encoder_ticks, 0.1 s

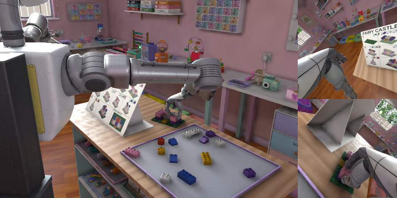R joints 38 83 -67 75 -39 47 94, 562 -489 46, 1 0 -100, 54 84 0, 25, tips 15 26 134, 25 67 135, 7 68 133, -12 47 60. L joints 77 55 -56 137 62 -102 92, 550 109 316, 0 0 -100, -100 0 0, 104, tips 9 10 133, 25 -112 135, 6 -113 135, -11 -113 131. Torso joints 715. Base. Camera -726 -490 634, 93 10 -36, 10 -99 0
2482,2991,1281,2906,1600,2582,3114,25,15,26,134,25,67,135,7,68,133,-12,47,60,2922,2669,1412,3609,2755,890,3093,104,9,10,133,25,-112,135,6,-113,135,-11,-113,131,715,0,0,2048

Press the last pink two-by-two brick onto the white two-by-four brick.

2477,2978,1278,2892,1601,2583,3106,10,20,71,115,22,45,126,6,50,125,-11,46,60,2924,2666,1411,3603,2755,890,3091,104,9,10,133,25,-112,135,6,-113,135,-11,-113,131,714,0,0,2048
